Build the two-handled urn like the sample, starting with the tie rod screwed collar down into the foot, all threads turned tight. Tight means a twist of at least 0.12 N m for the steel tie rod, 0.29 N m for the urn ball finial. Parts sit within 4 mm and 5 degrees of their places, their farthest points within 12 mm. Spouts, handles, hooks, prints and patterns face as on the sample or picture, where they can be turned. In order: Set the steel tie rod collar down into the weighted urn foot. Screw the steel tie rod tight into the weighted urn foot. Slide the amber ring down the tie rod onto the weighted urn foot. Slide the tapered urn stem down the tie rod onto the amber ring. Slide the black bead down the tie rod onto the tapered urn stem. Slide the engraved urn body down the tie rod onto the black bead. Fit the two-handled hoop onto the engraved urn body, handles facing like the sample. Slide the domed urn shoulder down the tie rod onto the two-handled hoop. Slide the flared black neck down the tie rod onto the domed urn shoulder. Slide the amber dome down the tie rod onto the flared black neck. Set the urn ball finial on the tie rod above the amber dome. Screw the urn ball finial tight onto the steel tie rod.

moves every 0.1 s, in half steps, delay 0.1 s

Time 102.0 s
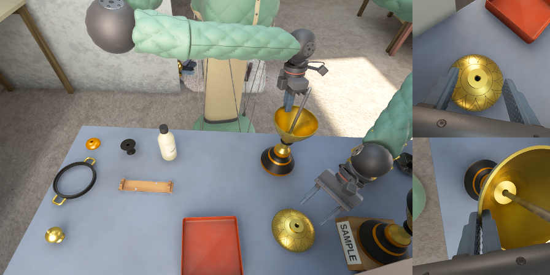C551 R570639392504597478516477404005e446558383 L576664310447577465445500583062e677572423

hold
R499496503
hold
R497496503500500500504
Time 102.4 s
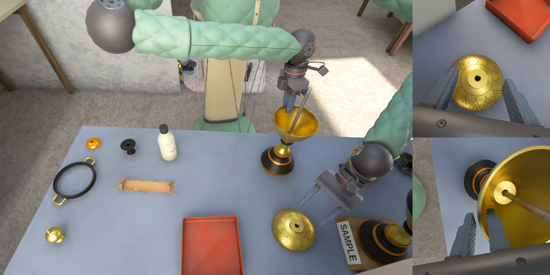C551 R570639391504597478516477404017e446558383 L576664310447577465445500583062e677572423

hold
R497484505
R497458511
R495438516
